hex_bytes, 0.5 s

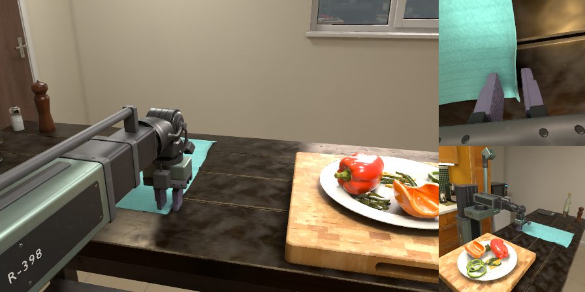R -115 436 742, 0 100 0, 98 0 -21, 26. Base. Camera 453, 0 38 93, 100 1 0

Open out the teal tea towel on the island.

7FD7FF826800800800BA2800800800
